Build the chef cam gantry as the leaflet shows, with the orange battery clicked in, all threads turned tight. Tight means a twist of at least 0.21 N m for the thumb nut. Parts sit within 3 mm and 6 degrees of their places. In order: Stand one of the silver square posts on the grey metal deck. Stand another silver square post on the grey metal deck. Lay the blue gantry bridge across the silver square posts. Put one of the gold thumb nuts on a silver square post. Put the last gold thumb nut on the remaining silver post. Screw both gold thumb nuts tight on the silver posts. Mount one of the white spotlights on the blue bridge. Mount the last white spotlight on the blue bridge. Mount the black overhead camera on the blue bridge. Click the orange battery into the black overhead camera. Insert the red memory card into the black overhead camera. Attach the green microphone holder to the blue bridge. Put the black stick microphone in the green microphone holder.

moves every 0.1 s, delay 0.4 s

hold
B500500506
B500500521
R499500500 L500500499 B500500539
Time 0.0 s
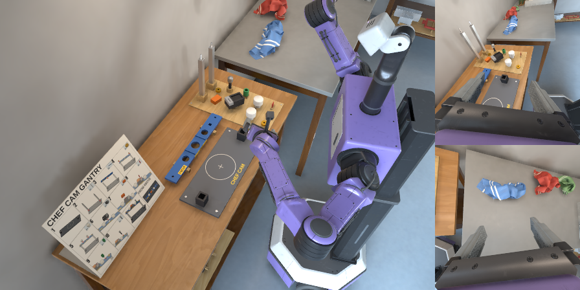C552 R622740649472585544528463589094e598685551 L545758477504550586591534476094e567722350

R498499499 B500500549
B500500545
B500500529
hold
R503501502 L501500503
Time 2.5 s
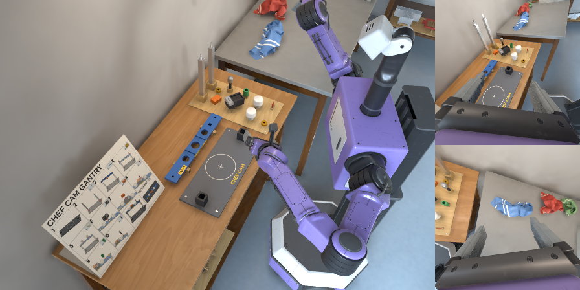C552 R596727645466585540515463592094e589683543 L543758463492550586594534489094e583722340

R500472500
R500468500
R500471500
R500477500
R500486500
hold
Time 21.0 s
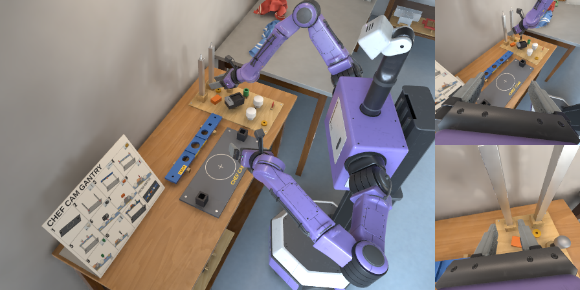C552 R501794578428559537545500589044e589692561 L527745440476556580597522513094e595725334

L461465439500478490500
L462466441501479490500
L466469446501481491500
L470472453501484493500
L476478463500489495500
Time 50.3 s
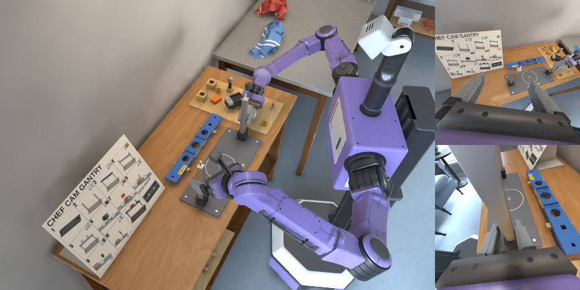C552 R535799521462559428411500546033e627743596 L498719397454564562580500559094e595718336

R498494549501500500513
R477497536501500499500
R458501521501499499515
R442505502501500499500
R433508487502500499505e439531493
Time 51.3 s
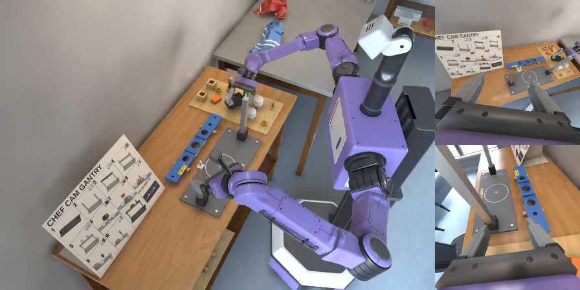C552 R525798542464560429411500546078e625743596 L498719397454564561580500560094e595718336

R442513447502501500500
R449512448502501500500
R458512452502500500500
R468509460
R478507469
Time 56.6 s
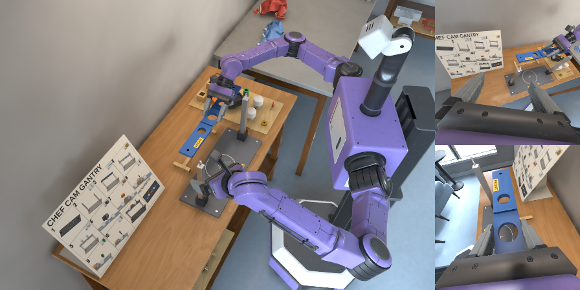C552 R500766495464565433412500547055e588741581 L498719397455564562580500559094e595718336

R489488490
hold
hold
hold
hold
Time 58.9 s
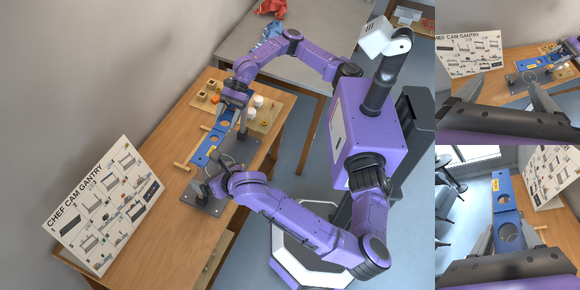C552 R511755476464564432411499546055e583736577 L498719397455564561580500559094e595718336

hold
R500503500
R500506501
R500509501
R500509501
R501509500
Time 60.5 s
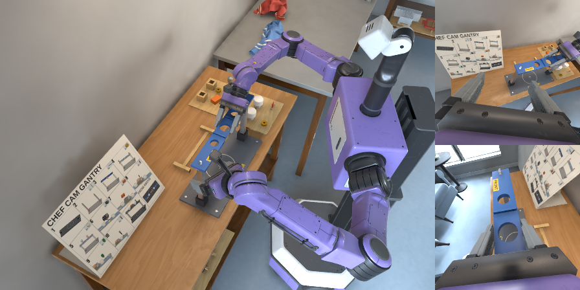C552 R512762476464564432411500546055e584738578 L498719397454564562580500559094e595718336

R500482500
R498467506
R496455515501500500500
R495448528501500500495
R497446541
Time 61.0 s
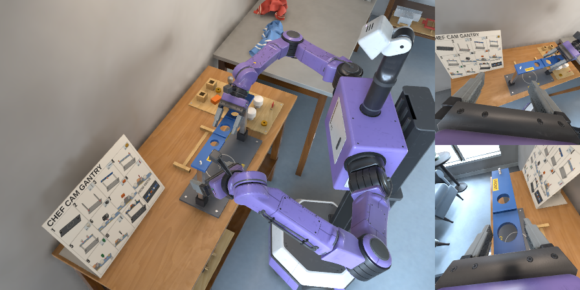C552 R511762476464564432411500546067e584738578 L498719397455564562580500559094e595718336

R504451552501500499494
R514460561501500499500
R524474565502500499497
R534488566
R541502564502500499496
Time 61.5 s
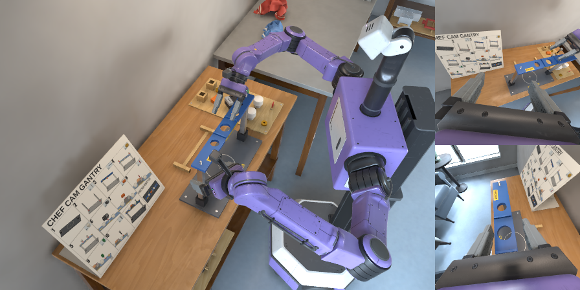C552 R510745485464565433412499547060e587731580 L498719396455564562580500559094e595718336

R546515560
R548525556
R549534551502500498500
R549541546
R549547541
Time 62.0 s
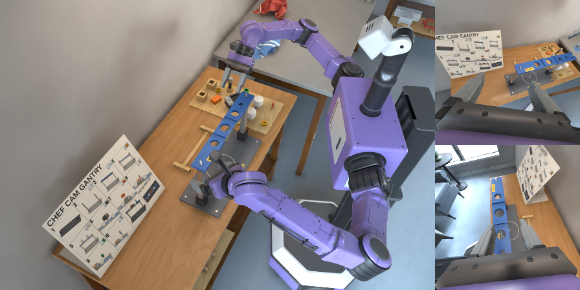C552 R519737506464566434412499547053e601731589 L498719397455564562580500559094e595718336

R548552538502499498500
R546556534e569505495
R544560531502499498500e564501491
R541563528502500498500
R538566524502500498500
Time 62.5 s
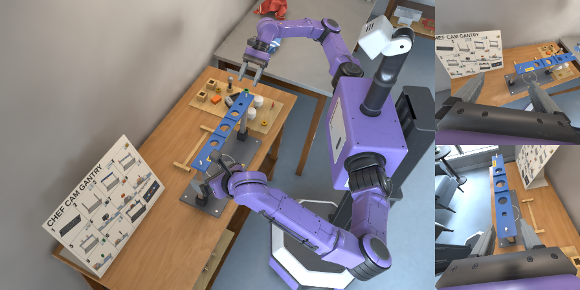C552 R536748526465568435412499547053e628735596 L498719397455564562580500559094e595718336

R534568521
R530570518502500499500
R526572515502500499500e518495492
R520570512
R515565508
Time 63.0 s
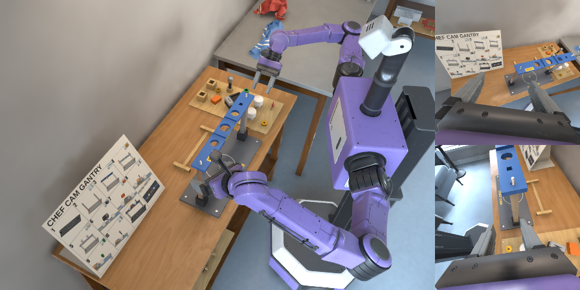C552 R552770537466570437412500547053e652737593 L498719397455564562580500559094e595718336

R510554506501500499500
R506542503
R503528502501500499500
R502516501
hold
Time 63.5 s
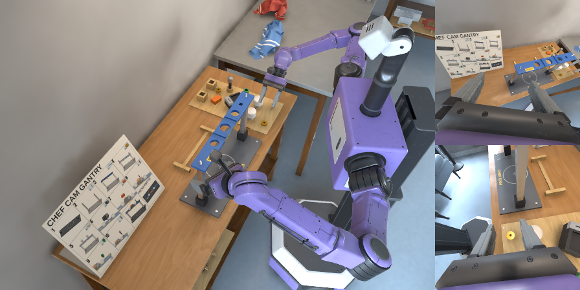C552 R562799543467571438412500547053e659736591 L498719397454564562580500559094e595718336

hold
hold
hold
R497508496
R495516492
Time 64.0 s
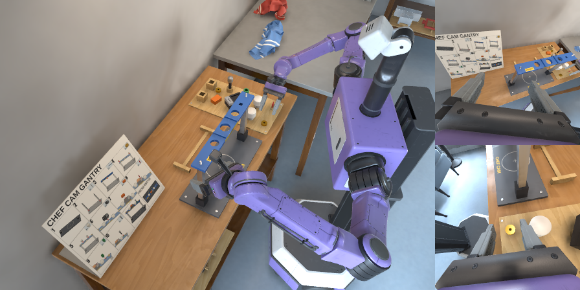C552 R563808544468571438412500547053e658737591 L498719397454564561580500559094e595718336

R494525489
R494529489
R495530492
R497529495
R499525498
R500520500
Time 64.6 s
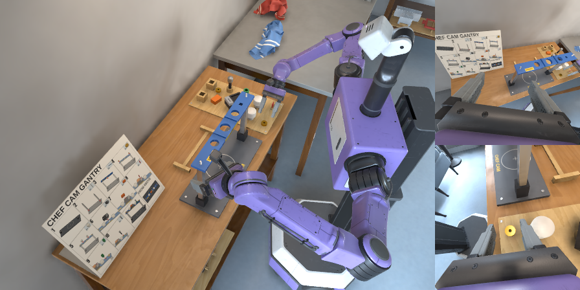C552 R562813542468572438411500547053e653738593 L498719397454564561580500559094e595718336

hold
hold
hold
R500501500
hold
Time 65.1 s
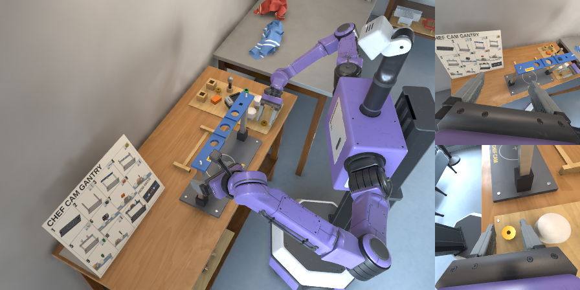C552 R561823540468572438411500547053e647740594 L498719397454564561580500559094e595718336

hold
R500500500500500500460
R500500500500500500460
R500500500500500500465
hold
R500498500
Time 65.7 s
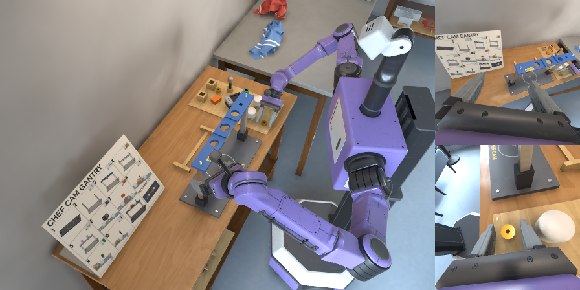C552 R561824540468572438412500547050e647740594 L498719397454564561580500559094e595718336

R500487500e505496499
R500473499e512493498
R499455498e521491495
R498441497e524491493
R496431495e523492493 Le501498500
R495427494
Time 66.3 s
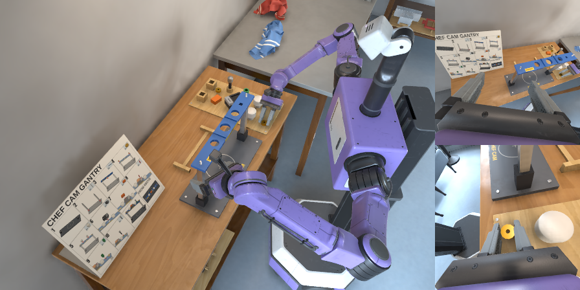C552 R561822540468572438412500547029e647740594 L498719397455564561580500559094e595718336

R492427491
R490427488
R486427484
R483428480500500500500
R480430476
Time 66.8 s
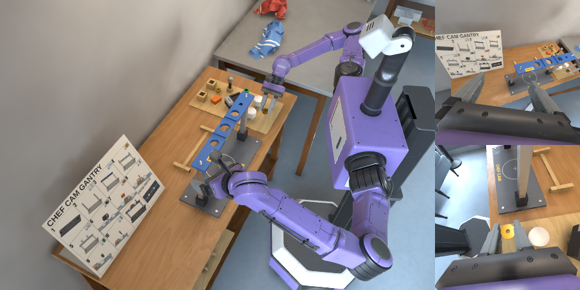C552 R560800539467572439412500547029e655737592 L498719397454564561580500559094e595718336

R477433473
R474436469
R470439465
R467444460499502500500
R465448456499503501500
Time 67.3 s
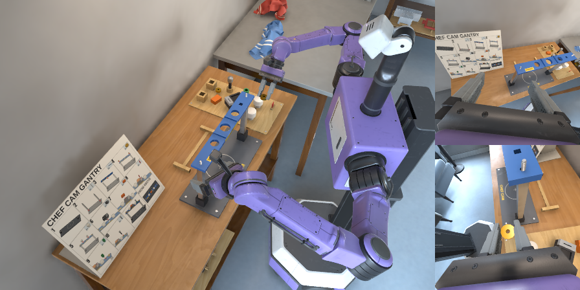C552 R554773532468572439412500547029e652737593 L498719397454564561580500559094e595717336

R463454452500505501500e427489494
R461459449500506501500
R459465446500506501500
R458470443499506501500
R457476441499506501500
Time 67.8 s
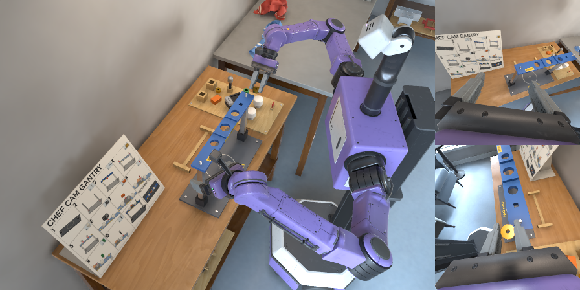C552 R542751519467572439412500548029e630735596 L498719397454564561580500560094e595717336

R457482439499506501500
R457488438500506501500
R458493437500506501500
R459498436500507501500
R460503436500507501500e451491449
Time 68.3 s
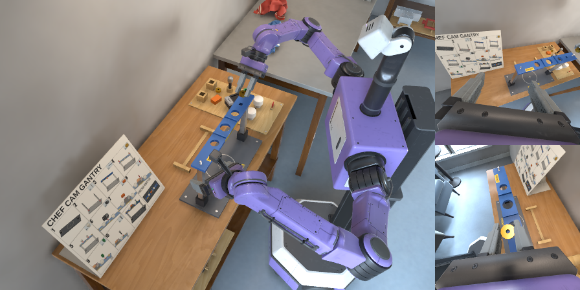C552 R526738498462572442416500554029e602730589 L498719397454564561580500560094e595718336

R461508435499506501500
R463512435499506500500
R465517435500506500500
R468519437500506501500
R473521442500505501500
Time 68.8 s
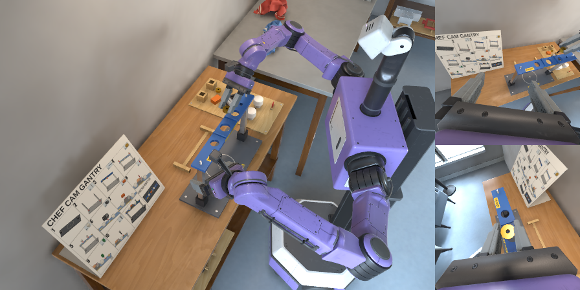C552 R511736474458572445421500561029e580723573 L498719397454564561580500560094e595718336

R478521450500504501500
R484519461500503501500
R489515472
R493510484
hold
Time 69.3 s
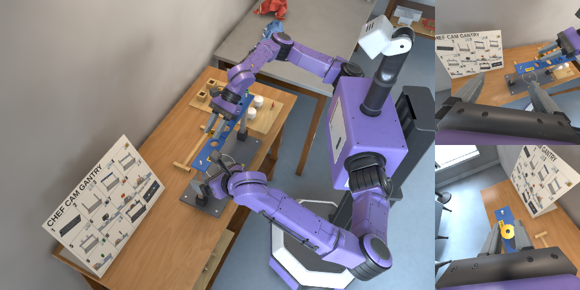C552 R499742450454572448425500566029e567722551 L498719396454564561580500560094e595718336

hold
hold
hold
hold
hold
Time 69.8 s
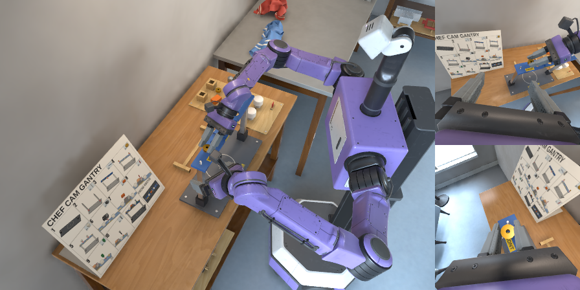C552 R495747441453572449427500568029e563723540 L498719397454564561580500559094e595718336

R494504493
R489508486
R484512481
R484513481
R488513487
R493512493
R497512498
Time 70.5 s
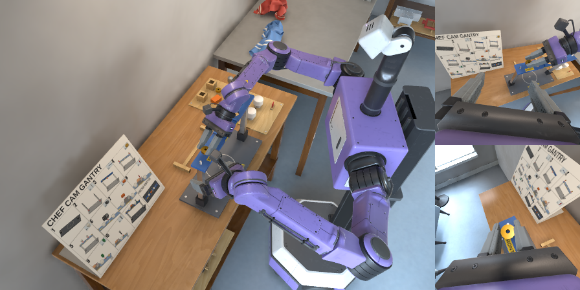C552 R492749438453572449427500568029e562724536 L498719397454564561580500559094e595718336

R500512500
R500511500
R500510500
R500507500
hold
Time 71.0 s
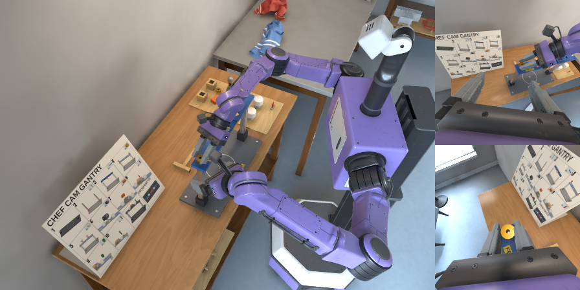C552 R489753435453572449427500568029e561726532 L498719397454564561580500559094e595718336

hold
hold
hold
R500501500500500500512
hold
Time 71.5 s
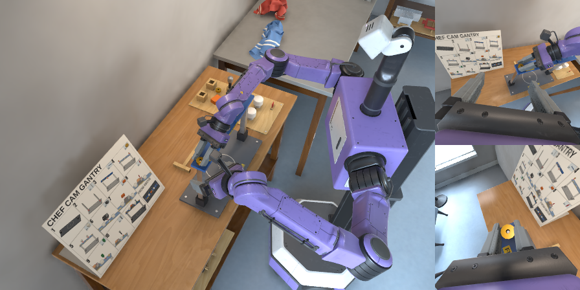C552 R489756435453572449427500568029e561728533 L498719397454564562580500559094e595718336

hold
hold
R500498500
R500488500
R500478502500501499500
R499472508501503498500
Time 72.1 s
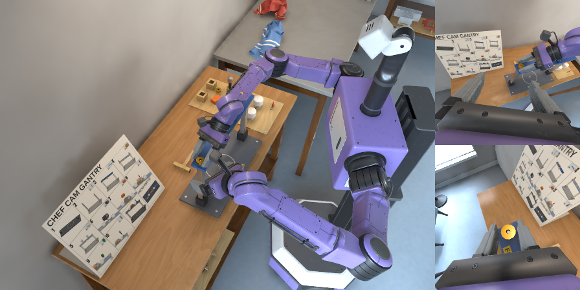C552 R489756435453572449427500568041e561728533 L498719397455564562580500559094e595718336

R498474518503508497500
R496485534506516494500
R493496550508525490500
R493506560509533487500
R495512563509538484500
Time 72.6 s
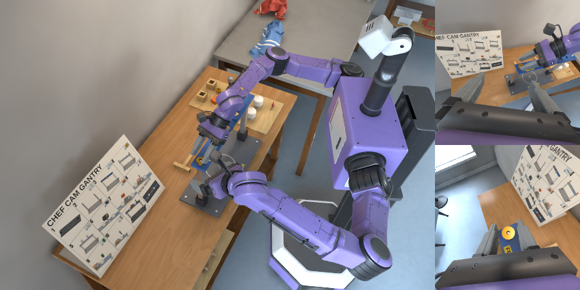C552 R489750437452573451428500570041e561724532 L498719397454564562580500559094e595718336

R497516563508541483500
R499518563507543483500
R500519562505544483500
R502520562503544483500
R503521561500544484500
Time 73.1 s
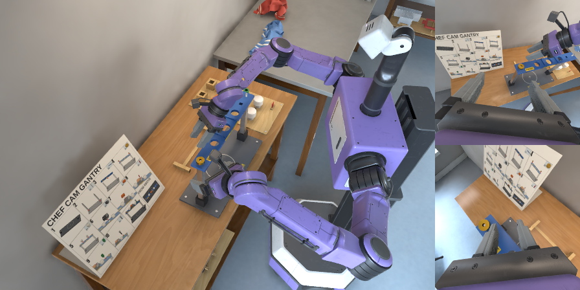C552 R487750455451583475456501590041e563717535 L498719397455564562580500559094e595718336

R504522561499544485497
R505523560497545486500
R506523559496545487500
R506523558495545489500
R506523558495545490500
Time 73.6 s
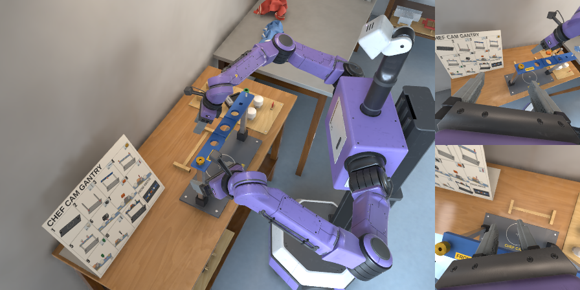C552 R487758478465593503511501599040e565714536 L498719397454564562580500559094e595718336

R506523558494545492500
R507523557494545493500
R507524557494545495500
R508524556494546496500
R507524556494546497500
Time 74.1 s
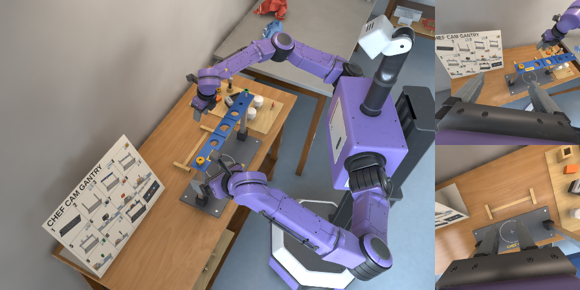C552 R489767502486598512569501572038e565717544 L498719397455564562580500559094e595718336

R508524556494546498500
R508524556495546499500
R508525556496546500500e515522533
R508525556496546500500
R509525556497546500500
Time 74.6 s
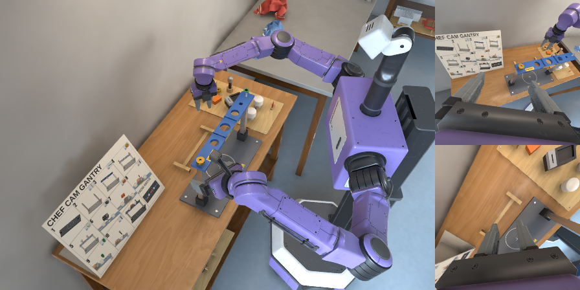C552 R492775521497600509596500527038e568722553 L498719397455564562580500559094e595718336

R509525557497546501500
R510525557498546501500
R510525557498546501500
R511525556499546501500
R511525556499546501500
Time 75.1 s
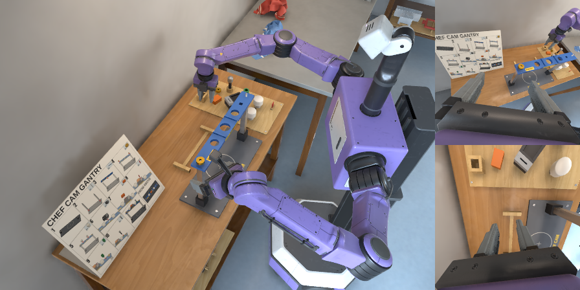C552 R495785542501600503594500467038e573729565 L498719397455564562580500559094e595718336

R512525556500546501500
R513526556500546501500
R514526556500546500500
R514526557500546500500
R515526557500545500500
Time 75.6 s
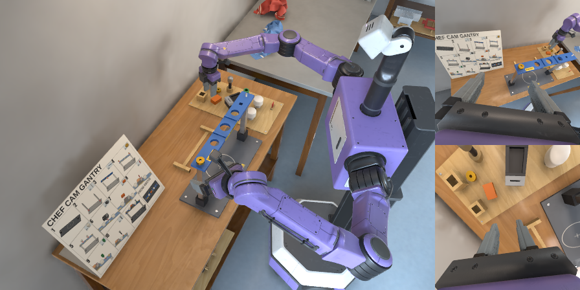C552 R499794563501600500559500419038e581735575 L498719397455564562580500559094e595718336

R516525555500539500500
R516523551500532500500
R514519542500522500500
R511514532501514500500
R507509519
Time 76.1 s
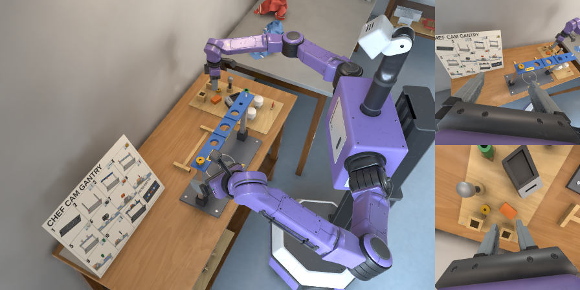C552 R504804585500600500503500400038e586741580 L498719397455564562580500559094e595718336

R503504510
hold
hold
hold
R500513500
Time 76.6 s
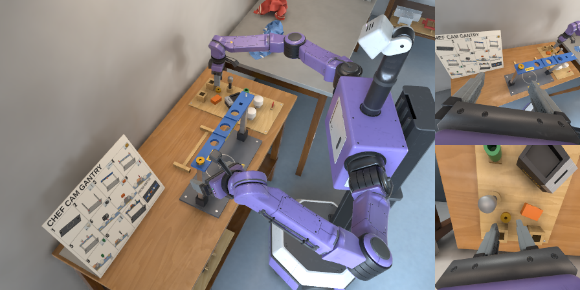C552 R508810598500600500478500402038e589744582 L498719397454564561580500559094e595718336

R500525500
R500535500
R499537500
R499534500
R500527500
R500518499
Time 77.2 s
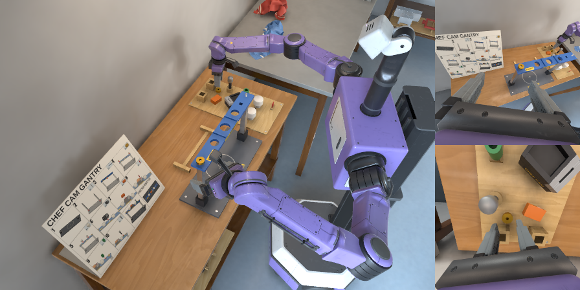C552 R508815599501600500478500403038e589746581 L498719397454564562580500559094e595718336

hold
hold
hold
hold
R500500500500500501462
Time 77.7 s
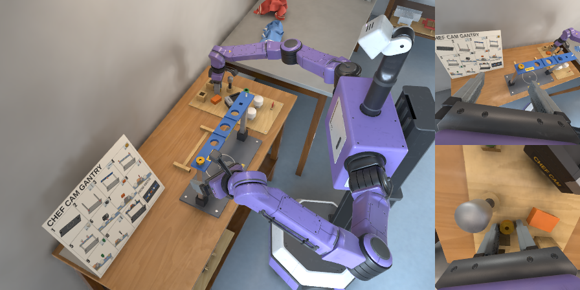C552 R508825599501600500478500402038e587750579 L498719397454564561580500559094e595718336

hold
hold
hold
R500498500
R500488500
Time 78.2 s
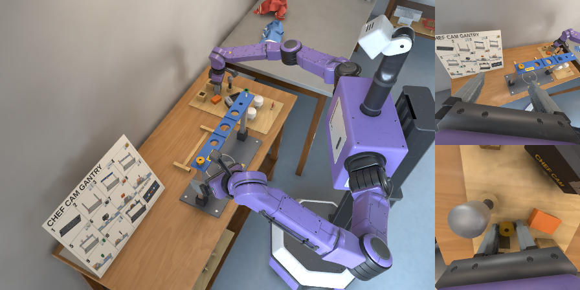C552 R508826599500600500478500402027e587750579 L498719397455564561580500559094e595718336

R500475500500499500500
R499458496500496500500
R499445490500493500500
R499437480500488499500
R499435470500483499500
R501436461500480499500
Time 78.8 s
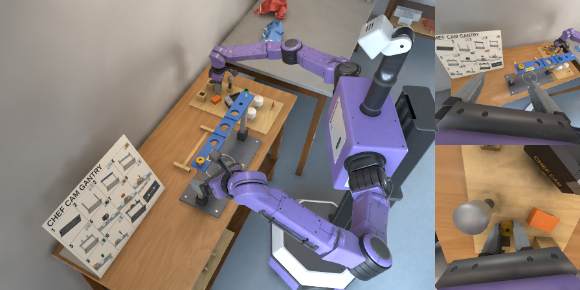C552 R508824599500600500478500402027e588749580 L498719397455564561580500559094e595718336

R502438454499479499500
R506441449499478500500
R508443446499478500500e506482503
R512446444500478500500
R514448442500478499500
